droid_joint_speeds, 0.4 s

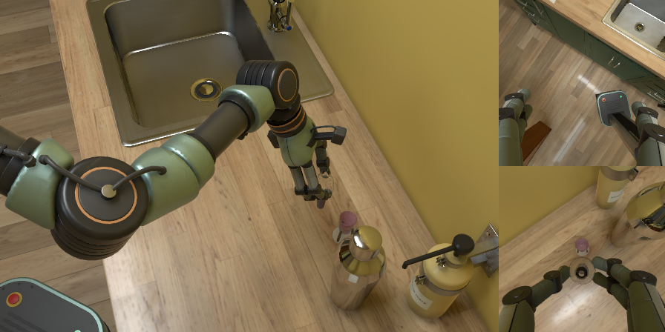R joints -4 64 82 -141 75 -13, 415 -695 168, 8 -43 -90, -98 -18 0, 27, tips 0 -23 145, 12 21 147, -12 21 146. L joints 37 107 141 -65 89 -56, 332 324 527, 32 -1 -95, -23 -97 -7, 126, tips 0 75 145, 12 -74 147, -12 -74 147. Torso joints 936. Camera -120 -820 966, 52 26 -81, 44 -90 0

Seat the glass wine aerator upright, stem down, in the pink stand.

[0.07, -0.03, -0.10, -0.02, -0.02, -0.09, 0.90, 0.000, 0.000, 0.000, 0.000, 0.000, 0.000, 0.000, 0.000, 0.000, -0.01, 0.02, 0.00, 0.01, -0.02, -0.01, 0.00, 0.000, 0.000, 0.000, 0.000, 0.000, 0.000, 0.000, 0.000, 0.000, 0.000]
